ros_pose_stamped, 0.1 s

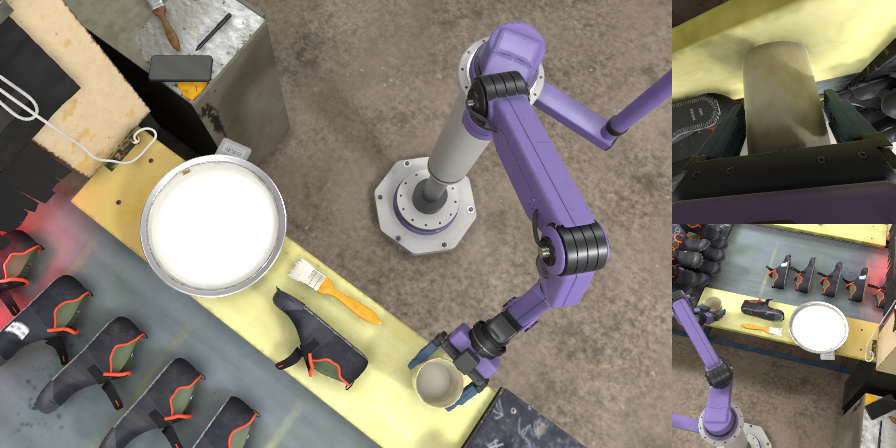R 542 239 57, 82 -16 -54, 20 98 0, 91. Camera 598 60 1108, -18 -14 -97, -60 80 -1
pose: {position: {x: 0.5418, y: 0.2390, z: 0.0574}, orientation: {x: 0.087, y: 0.874, z: -0.046, w: 0.475}}
gripper: {position: 0.0907}

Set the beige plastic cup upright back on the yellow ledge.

pose: {position: {x: 0.5417, y: 0.2389, z: 0.0574}, orientation: {x: 0.087, y: 0.875, z: -0.046, w: 0.474}}
gripper: {position: 0.0940}
